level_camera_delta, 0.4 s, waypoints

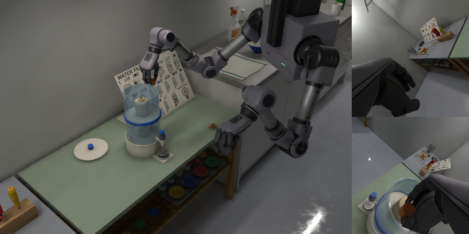R -139 854 1553, 3 100 5, -57 6 -82, 23, tips 15 27 124, 22 65 125, 5 64 124, -12 43 56, -28 40 51. L 148 808 953, -15 93 -33, 91 26 32, 24, tips 15 -27 124, 22 -67 126, 5 -66 125, -11 -40 66, -27 -38 59. Base. Camera 1245, -2 57 82, 100 3 0

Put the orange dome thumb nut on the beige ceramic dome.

R441521467493464498486t503520494i499488496m500493497r500500500l500500500 L500500500500500500501t500500500i500500500m500500500r500500500l500500500 B500500500
